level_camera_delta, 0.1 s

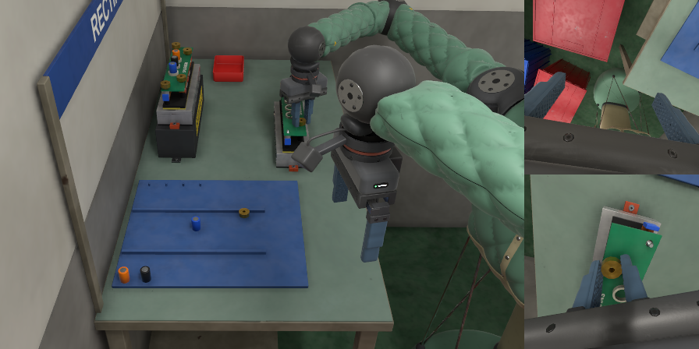R 115 761 1226, 0 100 0, -89 0 -46, 24. L 134 508 560, 0 100 0, -21 0 98, 110. Base. Camera 876, 1 61 79, 100 -2 0

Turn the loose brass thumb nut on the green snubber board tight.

R499500499500501501515 L500500500 B500500500
